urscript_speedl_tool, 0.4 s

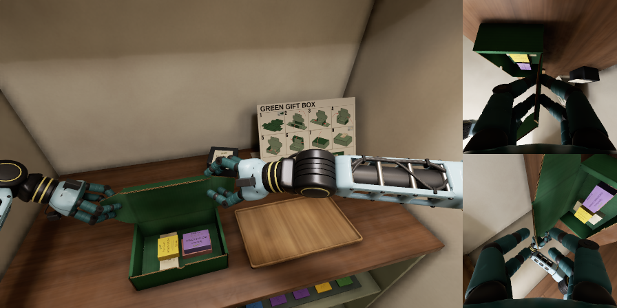R -35 354 352, -81 46 37, 14 76 -63, 29, tips 18 -23 131, 19 22 131, -19 22 131, -19 -22 131. L -309 461 362, 77 62 16, -23 3 97, 0, tips 19 5 130, 19 -8 131, -19 -8 130, -19 4 129. Base. Head -13 38. Camera 1444, 0 61 79, 100 0 0

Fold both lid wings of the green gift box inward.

speedl(in_tool([0.191, -0.017, -0.062, -0.67, -0.12, 0.78]), a=5) # right
rq_move(190) # right
set_thumb([0.000, 0.000, 0.000]) # right
set_index([0.000, 0.000, 0.000]) # right
set_middle([0.000, 0.000, 0.000]) # right
set_ring([0.000, 0.000, 0.000]) # right
speedl(in_tool([-0.001, 0.000, 0.001, 0.00, 0.00, 0.00]), a=5) # left
rq_move(255) # left
set_thumb([0.000, 0.000, 0.000]) # left
set_index([0.000, 0.000, 0.000]) # left
set_middle([0.000, 0.000, 0.000]) # left
set_ring([0.000, 0.000, 0.000]) # left
set_base([0.000, 0.000, 0.000])
set_head([0.00, 0.00])
